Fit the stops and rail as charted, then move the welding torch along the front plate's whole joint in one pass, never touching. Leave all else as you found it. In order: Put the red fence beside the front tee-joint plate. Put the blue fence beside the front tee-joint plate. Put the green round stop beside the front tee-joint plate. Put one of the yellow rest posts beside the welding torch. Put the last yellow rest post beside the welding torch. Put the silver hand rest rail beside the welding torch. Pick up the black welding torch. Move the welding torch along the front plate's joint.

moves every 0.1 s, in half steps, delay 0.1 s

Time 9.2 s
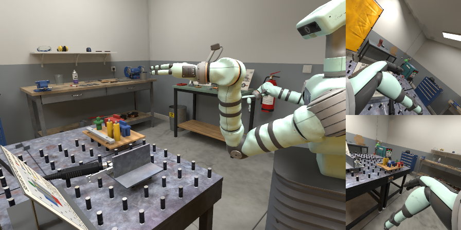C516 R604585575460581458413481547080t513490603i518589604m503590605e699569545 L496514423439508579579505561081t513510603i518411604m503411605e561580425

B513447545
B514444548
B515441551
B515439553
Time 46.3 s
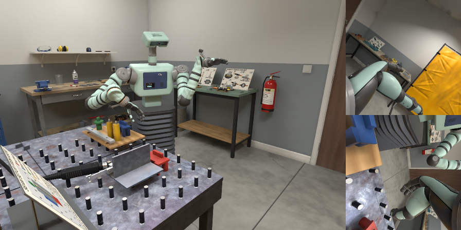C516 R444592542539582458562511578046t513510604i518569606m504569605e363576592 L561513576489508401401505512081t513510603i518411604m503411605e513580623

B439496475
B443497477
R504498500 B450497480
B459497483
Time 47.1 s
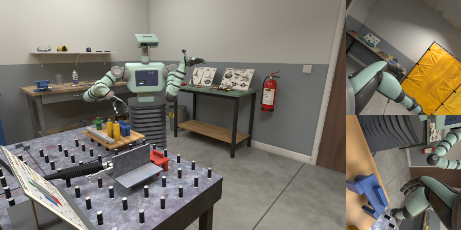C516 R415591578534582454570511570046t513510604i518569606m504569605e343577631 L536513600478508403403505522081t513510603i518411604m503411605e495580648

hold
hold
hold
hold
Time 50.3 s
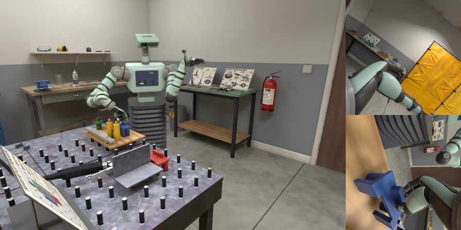C516 R417608575534582454570510571012t513527603i517556605m503548605e347585634 L536514598478508403403505522081t513510603i518411604m503411605e495580648

R508448501498504500500
R522434495500518500500t499521492i500488496m501489495
R537428489500530500500e517484472
R545434487500534500500e525486471
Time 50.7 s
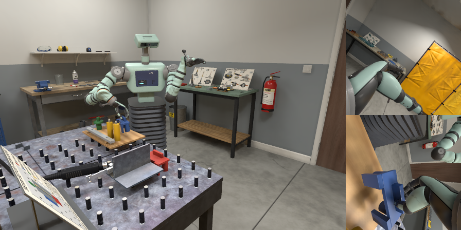C516 R422596573528582450578511561007t516529603i517551604m503547605e348580630 L536513598478508403403505522081t513510603i518411604m503411605e495580648

R549442486500536500500
R548444484498538500500
R547444486498536500500t497521491i500487495
R547444486500536498500
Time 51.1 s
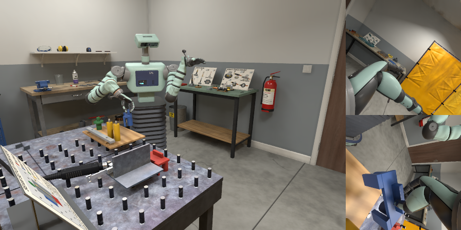C516 R431585569513582444592511538007t516529604i517551604m502547605e354575622 L536514598478508403403505522081t513510603i518411604m503411605e495580648

R546446484500536498500
R544446485500536500500t496521491
R543448487498534500500e550474466
R535458492498526500500e543480475
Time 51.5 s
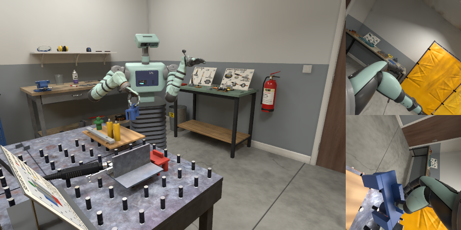C516 R440576565499582443598511514007t516529604i517551604m502547605e360570616 L536514598478508403403505522081t513510603i518411604m503411605e495580648

R526468495500518500500
R512480499500510500500t495521491m502489495
hold
R500494504
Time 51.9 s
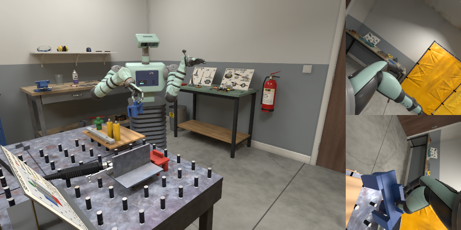C516 R444571563492582444599511502008t515529604i517551604m504547606e367566612 L537514598478508403403505522081t513510603i518411604m503411605e495580648

hold
hold
B502502499
B505506496
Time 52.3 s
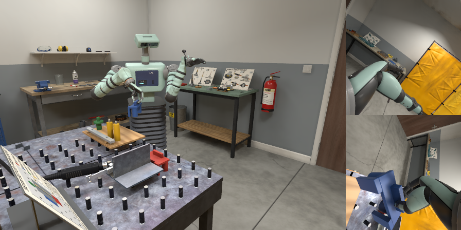C516 R444571563493582444599511503008t514528604i517550604m505548606e367566612 L536513598478508403403505522081t513510603i518411604m503411605e495580648

B508510493
B511513491
B515517488
B518521485
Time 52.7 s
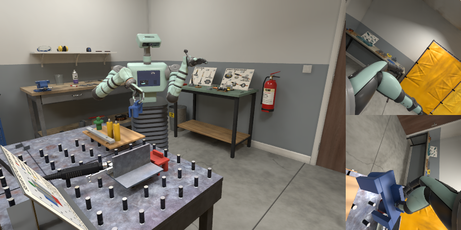C516 R446571561491582444599511500008t514528604i517550604m505548606e370566611 L539514593476508403403505524081t513510603i518411604m503411605e498580645

B522525483
B525528481
B528532478
B530535476
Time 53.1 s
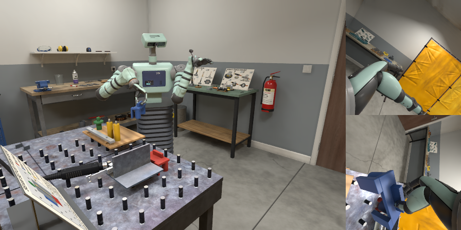C516 R451571554488582444599511495008t514528604i517550604m505548606e377566608 L546513581471508405405505530081t513510603i518411604m503411605e507580635

B533537474
B536540473
B538543470
B540545468
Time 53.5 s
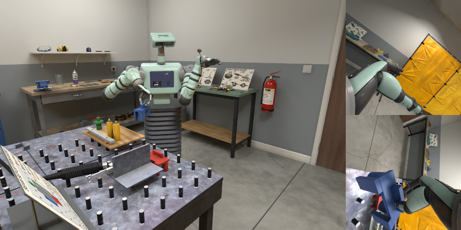C516 R460571541483582446598511486008t514528604i517550604m505548606e392566602 L557514560462508408408505538081t513510603i518411604m503411605e524580616

B543548467
B544549466
B546551465
Ri500489496 B547552464
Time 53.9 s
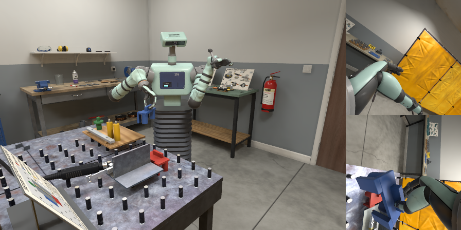C516 R467571528478582447597511477008t514528604i517550604m505548606e403566596 L565514538454508412412505547081t513510603i518411604m503411605e536580600

B548553463
B549554462
B549555462
B549555462
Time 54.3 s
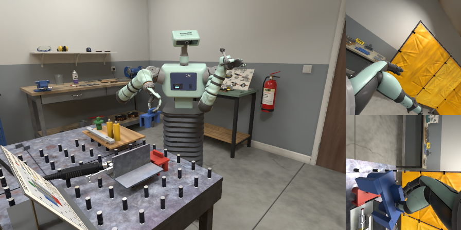C516 R474571511472582450593511466008t514528604i518550604m505548606e418566586 L573514510444508418418505557081t513510603i518411604m503411605e550580574

B550554462
B549554462
B549554463
Ri499490496m499487493 B548553463
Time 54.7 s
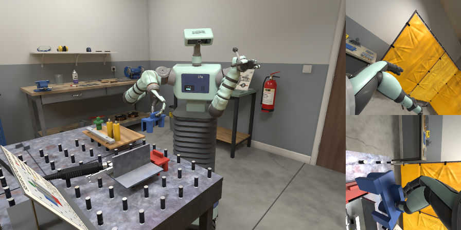C516 R479571491466582454588511454008t514528604i518550604m505548606e436566571 L577514476434508426426505567081t513510603i518411604m503411605e565580540

B547551464
B546550465
B544549466
B542548467
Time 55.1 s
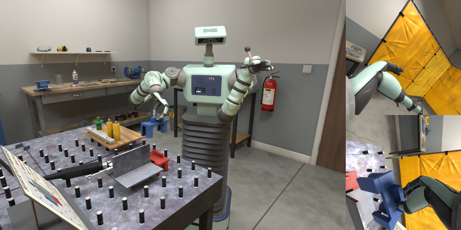C516 R482571475462582458583511446008t514528604i517550604m504548606e444566561 L578514452427508432432505574081t513510603i518411604m503411605e570580520

B540545469
B538542470
B536540472
B533538474
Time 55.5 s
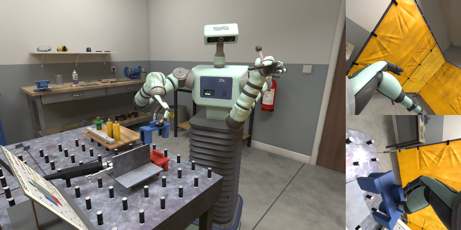C516 R483571459458582462577511437008t514528604i517550604m504548606e455566546 L576514425420508440441505580081t513510603i518411604m503411605e576580490

B530534476
B527531479
B525528481
B521524483
